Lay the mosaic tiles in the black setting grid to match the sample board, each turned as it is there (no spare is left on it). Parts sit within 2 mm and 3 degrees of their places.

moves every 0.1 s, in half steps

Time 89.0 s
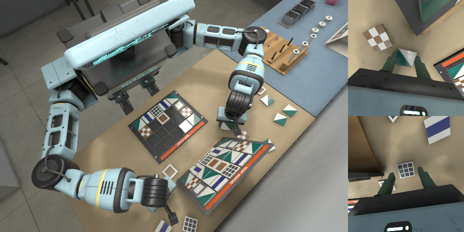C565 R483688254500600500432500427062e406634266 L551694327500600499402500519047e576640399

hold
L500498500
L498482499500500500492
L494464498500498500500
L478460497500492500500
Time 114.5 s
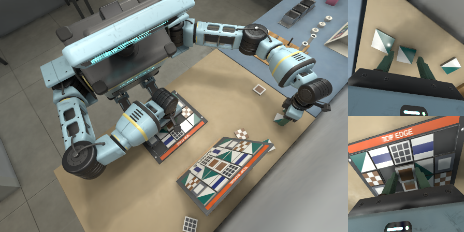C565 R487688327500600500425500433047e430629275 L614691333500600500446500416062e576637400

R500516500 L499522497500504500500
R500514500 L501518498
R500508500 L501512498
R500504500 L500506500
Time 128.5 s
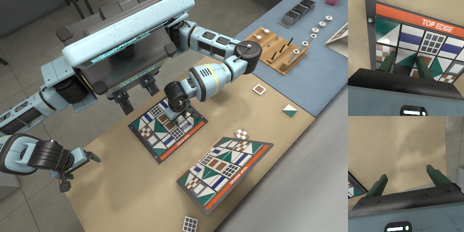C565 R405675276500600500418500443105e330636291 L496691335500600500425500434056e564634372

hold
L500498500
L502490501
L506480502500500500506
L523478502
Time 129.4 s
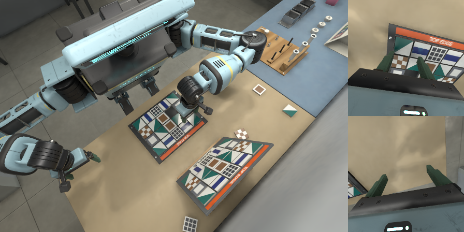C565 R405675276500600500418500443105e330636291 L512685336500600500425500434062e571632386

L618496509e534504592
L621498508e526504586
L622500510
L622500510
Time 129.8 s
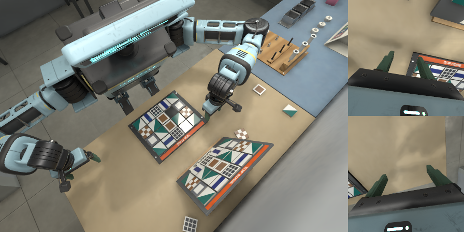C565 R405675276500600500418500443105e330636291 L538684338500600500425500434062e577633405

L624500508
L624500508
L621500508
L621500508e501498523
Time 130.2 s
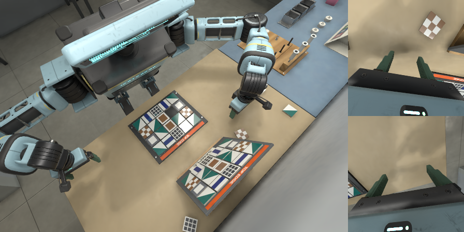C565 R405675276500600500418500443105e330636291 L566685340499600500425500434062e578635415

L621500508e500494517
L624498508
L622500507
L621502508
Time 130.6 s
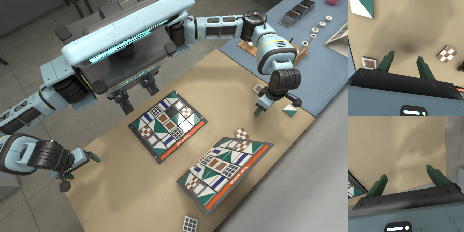C565 R405675276500600500418500443105e330636291 L592685341500600500425500434062e578635417

L619502507
L615506507
L606510505
L587514502
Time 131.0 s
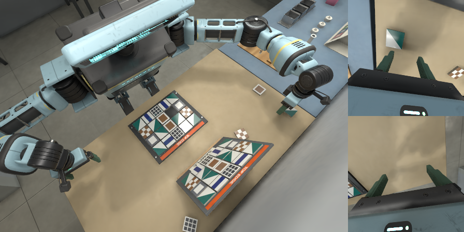C565 R405675276500600500418500443105e330636291 L618686343499600500425500434062e578636409

L565514501
L540510499
L521506498
L508504496500500500500
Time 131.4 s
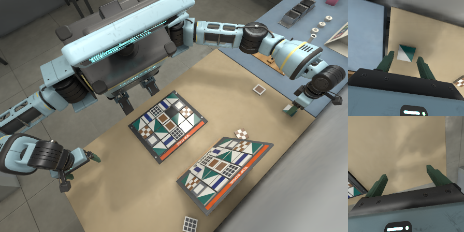C565 R405675276500600500418500443105e330636291 L628688344500600500425500434062e576637401

hold
hold
hold
hold
hold
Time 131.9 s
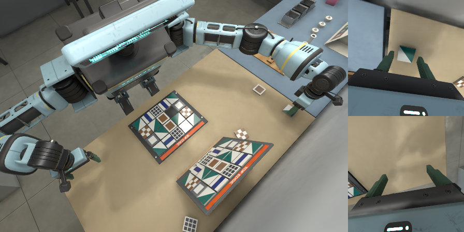C565 R405675276500600500418500443105e330636291 L628688344500600500425500434062e576637400

hold
L498508499
L498516499
L498522499e501502503
L500522500
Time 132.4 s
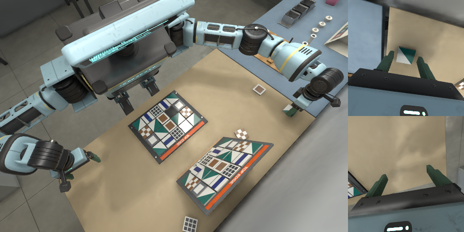C565 R405675276500600500418500443105e330636291 L628691343500600500425500434062e576637400

L500516500
L500512500
L500508500
L500504500500498500479
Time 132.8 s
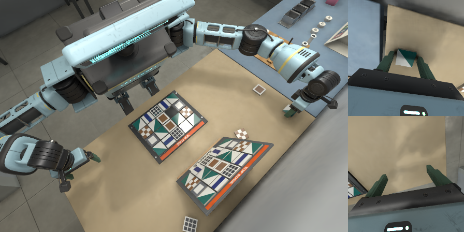C565 R405675276500600500418500443105e330636291 L628694343500600500425500434062e576639400

hold
hold
hold
L500496500
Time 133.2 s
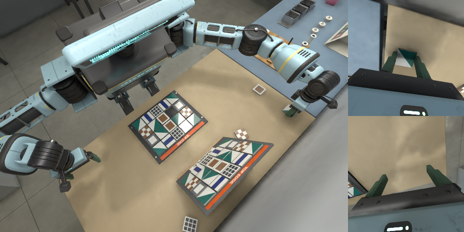C565 R405675276500600500418500443105e330636291 L628695343500600500425500433047e576639400

L498480499500500500492
L493462500
L476458500
L456462501
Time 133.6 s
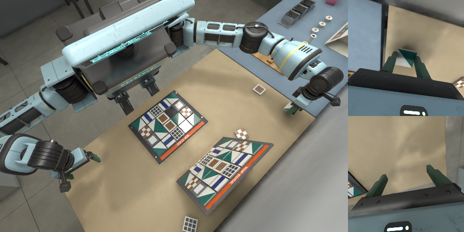C565 R405675276500600500418500443105e330636291 L626688343500600500426500433047e577636403

L428470501
L407476501
L390484501e503492558
L375492501
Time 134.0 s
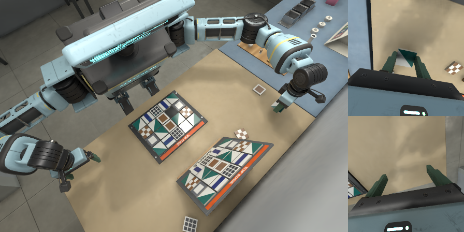C565 R405675276500600500418500443105e330636291 L610683343501600500425500433047e578634415

L370498502
L371502500
L369502499e500498510
L369502499e500494500
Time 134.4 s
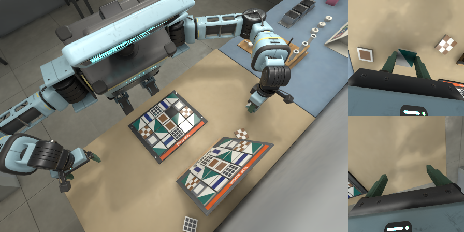C565 R405675276500600500418500443105e330636291 L581682344500600500425500433047e578634421

L368500501500502500500e500494486
Re500498500 L366500500e499494473
L368502501e499496460
L369500499e496492446
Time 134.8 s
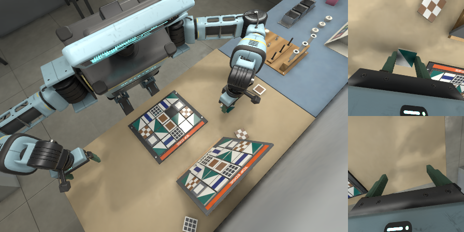C565 R405675276500600500418500443105e330636291 L549682344501600500425501434047e578633415

L366502500e494490435
L367500498e489488422
L367502498e481486409
L367504498
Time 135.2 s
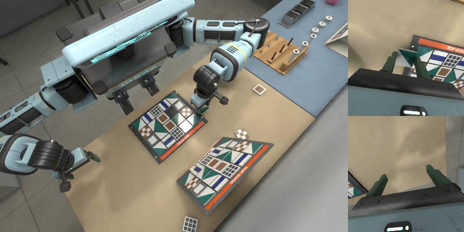C565 R405675276500600500418500443105e330636291 L524683345501600500425501434047e575630398

L374506500
L381510500
L401514499
L422514500499500502500
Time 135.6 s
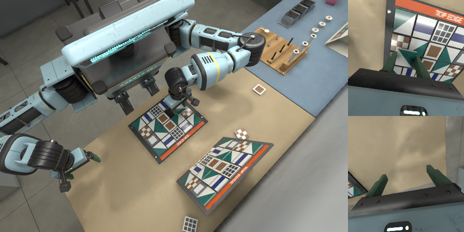C565 R405675276500600500418500443105e330636291 L495685345501600500425501434047e565629376

L448512501
L471508499e483496476
L488504499
hold
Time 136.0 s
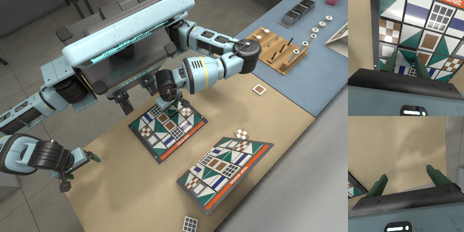C565 R405675276500600500418500443105e330636291 L488687345500600500425500434047e561629369

hold
hold
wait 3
L500506500
L502512501
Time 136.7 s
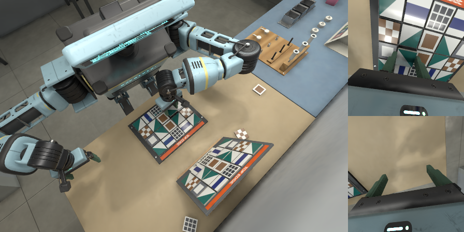C565 R405675276500600500418500443105e330636291 L488687345500600500425500434047e561629369

L502516501
L500516500
L500512500
L500508500
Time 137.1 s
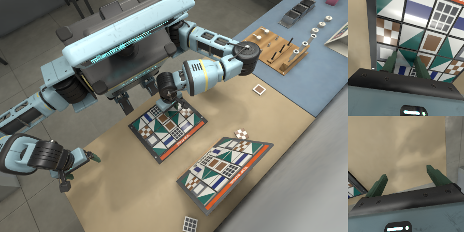C565 R405675276500600500418500443105e330636291 L488690345500600500425500434047e561631369

L500506500
L500502500500500500510
L500500500500500500509
hold
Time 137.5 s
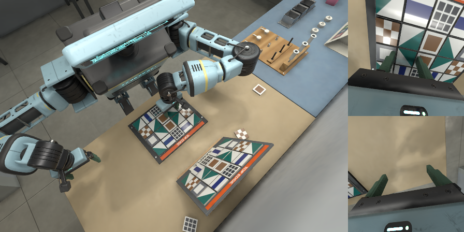C565 R405675276500600500418500443105e330636291 L488691345500600500425500434056e561632369

hold
L500496500
L502474501
L506452502500500500540
L522446503500502500540
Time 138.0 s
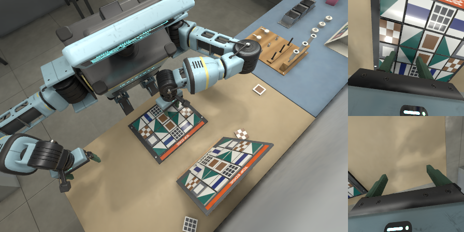C565 R405675276500600500418500443105e330636291 L489685345500600500425500434058e561629370

L544452506500502500540
L573460514500502500532
L597470521500504500500
L612482532502506501500e554508625
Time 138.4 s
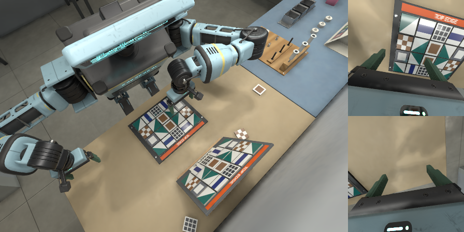C565 R405675276500600500418500443105e330636291 L503676348500600499424499436105e570626386

L618492540503506499500e546516634
L615498548501504498500e532518637
L613500554501504498500
L610500562501506498500
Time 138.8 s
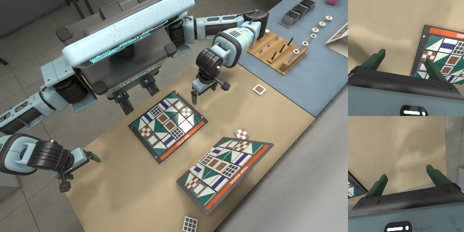C565 R405675276500600500418500443105e330636291 L526675357499600500421499438105e578630417

L603500569501506498500
L596500572501504498500
L585502571501504498500
L567502561
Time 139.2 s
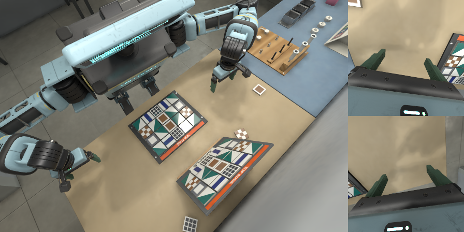C565 R405675276500600500418500443105e330636291 L550675373500600500419500442105e575635445

L549500549500502500500
L530500531500502500500
L516500516501502498500
hold
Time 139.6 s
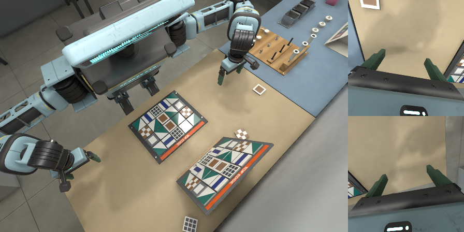C565 R405675276500600500418500443105e330636291 L557675381499600500418499443105e571636455

L502500501
hold
hold
hold
